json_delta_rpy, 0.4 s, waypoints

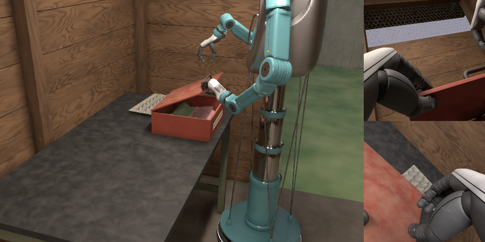R 367 -111 1143, -7 0 -100, 100 -1 -7, 30, tips 15 25 124, 21 70 126, 5 69 125. L 312 126 1064, 64 -64 -43, -55 0 -83, 3, tips 13 -34 124, 21 -51 126, 4 -54 126. Base. Camera -65 1771 1618, 27 -88 -39, -96 -29 1

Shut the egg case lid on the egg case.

{"right": {"position": {"x": -14.3, "y": 55.2, "z": -7.3}, "rotation": {"roll": 0.0, "pitch": 2.1, "yaw": -0.1}, "thumb": {"thumb_x": 0.1, "thumb_y": -0.3, "thumb_z": 0.0}, "index": {"index_x": 0.0, "index_y": -0.1, "index_z": 0.0}, "middle": {"middle_x": 0.0, "middle_y": -0.1, "middle_z": 0.0}}, "left": {"position": {"x": -3.5, "y": -2.1, "z": -3.8}, "rotation": {"roll": -0.2, "pitch": -0.7, "yaw": -0.5}, "grip": 0.00, "thumb": {"thumb_x": 6.0, "thumb_y": -21.0, "thumb_z": -8.0}, "index": {"index_x": -0.9, "index_y": 10.3, "index_z": -4.1}, "middle": {"middle_x": -0.4, "middle_y": 3.8, "middle_z": -1.7}}}
